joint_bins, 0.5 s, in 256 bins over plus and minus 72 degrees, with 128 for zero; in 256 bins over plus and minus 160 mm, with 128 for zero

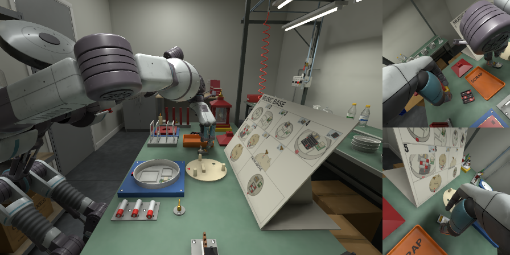R joints 147 5 -103 88 -90 107 -40, 737 121 56, -2 5 -100, 46 -89 -5, 26, tips 21 26 154, 22 90 154, 9 54 93. L joints 136 75 -69 121 82 -89 44, 644 362 198, 1 0 -100, -100 0 -1, 9, tips 21 -37 153, 24 -79 155, 8 -54 93. Torso joints 281. Camera 792 -577 346, -16 94 -31, 98 17 1

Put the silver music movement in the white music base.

127 127 122 129 128 123 132 36 128 134 128 129 124 128 128 128 128 128 128 128 128 128 128 128 19 128 128 128 128 128 128 128 128 128 128
